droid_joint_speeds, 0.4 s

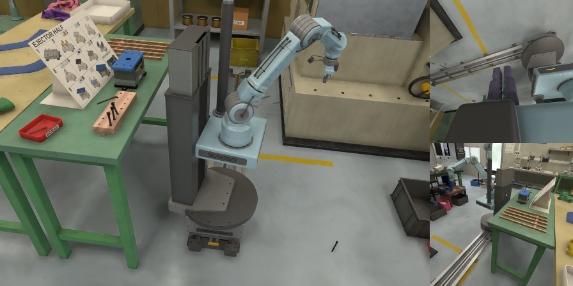R joints -23 31 33 93 -40 73 41, 426 371 852, 0 -1 -100, 2 -100 1, 5. Torso joints 323. Base. Camera 236 -1186 1597, -18 76 -63, 96 26 4

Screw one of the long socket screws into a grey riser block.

[0.00, 0.00, 0.00, 0.00, 0.00, 0.00, 0.00, 0.90, -0.091, 0.000, 0.000, 0.000]
